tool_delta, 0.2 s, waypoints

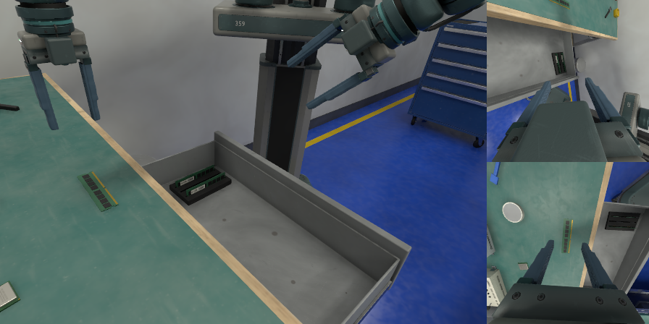R -280 227 476, 0 100 0, 75 0 66, 56. L 114 154 508, -60 69 40, -44 -70 56, 70. Camera 1229, 3 54 84, 100 -5 0

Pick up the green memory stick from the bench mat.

R501500529 L496480519500500500500
